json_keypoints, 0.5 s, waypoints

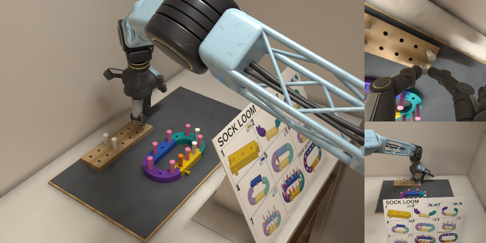R 889 -288 72, 5 -12 -99, 38 -92 13, 9, tips 0 -18 176, 30 119 161, 0 14 177, -30 120 161. Base. Camera 205 522 823, 45 -67 -59, -82 -57 2
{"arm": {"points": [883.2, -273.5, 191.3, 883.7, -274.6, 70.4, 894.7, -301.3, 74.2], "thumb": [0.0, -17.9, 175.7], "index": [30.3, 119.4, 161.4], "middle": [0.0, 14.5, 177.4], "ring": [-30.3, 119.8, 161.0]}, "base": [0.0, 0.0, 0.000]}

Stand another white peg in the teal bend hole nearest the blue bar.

{"arm": {"points": [863.6, -278.2, 227.8, 867.2, -283.3, 107.5, 877.6, -300.1, 110.2], "thumb": [0.0, -10.3, 172.7], "index": [30.3, 104.8, 171.5], "middle": [0.0, 3.1, 172.8], "ring": [-30.3, 104.7, 171.1]}}
